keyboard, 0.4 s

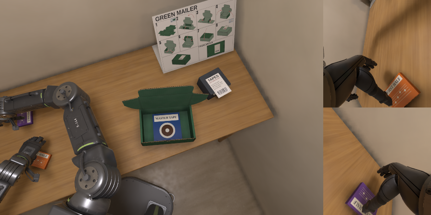R -693 909 260, -5 98 22, -96 2 -29, 81, tips 13 -10 103, 18 89 104, 3 89 105, -10 90 102, -23 88 86. L -535 889 117, -38 92 2, -29 -10 -95, 81, tips 13 11 103, 18 -89 104, 3 -90 105, -11 -90 102, -23 -87 86. Base. Camera 1788, 0 94 34, 100 0 0

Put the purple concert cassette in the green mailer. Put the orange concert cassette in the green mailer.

R> f10 w22 e1 j1 L> a34 f28 s17 i1 q4 l16
